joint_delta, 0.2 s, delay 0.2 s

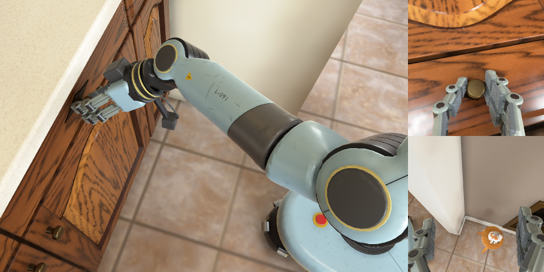R joints 25 30 76 72 -79 107, 578 -319 974, 41 64 -65, 89 -45 11, 104. L joints 0 29 71 -20 -47 56, 436 622 782, 42 64 -64, -69 69 24, 27. Torso joints 543. Camera 43 626 1373, 36 -25 -90, -47 -88 5

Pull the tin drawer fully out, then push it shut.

R499502501502501500500 L443494577487466523473
